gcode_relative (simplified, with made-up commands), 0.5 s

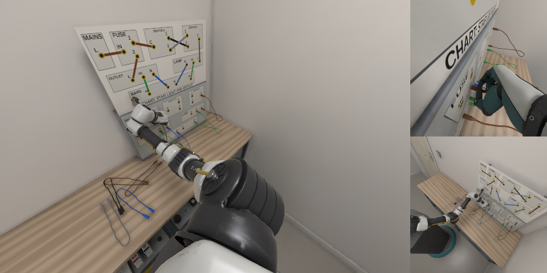R 543 -587 241, 43 -18 -88, -37 -93 0, 0, tips 15 37 106, 18 56 109, 6 45 63, -10 43 55, -22 42 51. Base. Head -67 43. Camera 19 -80 750, 29 -67 -68, -92 -39 0

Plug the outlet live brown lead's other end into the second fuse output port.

G91 G1 X1.6 Y-0.7 Z-0.1
